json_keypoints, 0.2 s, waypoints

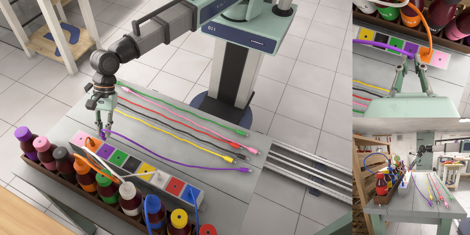R 790 -165 929, 53 17 -83, 34 -94 2, 15. Base. Camera 1108 287 1666, -52 -29 -80, -48 88 -1
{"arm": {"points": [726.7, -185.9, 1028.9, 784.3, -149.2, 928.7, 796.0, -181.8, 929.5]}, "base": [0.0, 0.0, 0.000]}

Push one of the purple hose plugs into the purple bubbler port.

{"arm": {"points": [742.8, -178.6, 1009.7, 805.8, -146.8, 912.1, 812.2, -165.7, 912.1]}, "base": [0.0, 0.1, 0.000]}
